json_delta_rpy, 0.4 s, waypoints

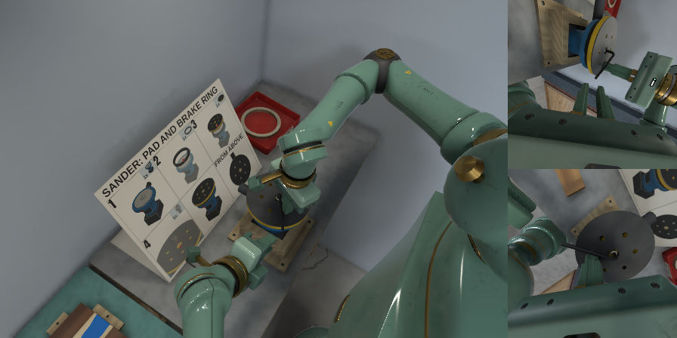R 341 -128 1069, 0 -1 -100, 90 -43 1, 0. L 329 -18 1090, -11 -87 -49, -5 -49 87, 15. Base. Camera 209 309 1810, 27 -53 -81, -85 -52 6

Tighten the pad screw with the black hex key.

{"right": {"position": {"x": 73.7, "y": -10.5, "z": -1.0}, "rotation": {"roll": 0.3, "pitch": 0.1, "yaw": 0.0}}, "left": {"position": {"x": 0.1, "y": -0.2, "z": 0.1}}, "base": {"forward": 0.0, "left": -0.1, "turn_left": 0.0}}
